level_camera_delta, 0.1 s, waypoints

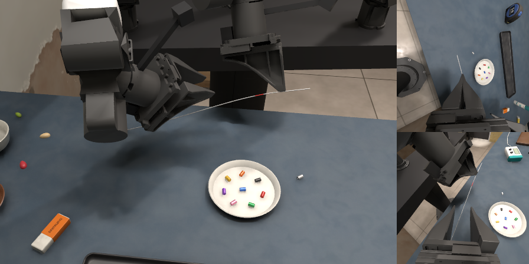R 12 395 519, 66 63 40, 37 18 -91, 34. L 148 413 544, 15 85 -51, -22 -47 -85, 0. Camera 525, 0 70 72, 100 -1 0

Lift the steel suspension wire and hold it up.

R546491501538524495501 L495474494484506493500
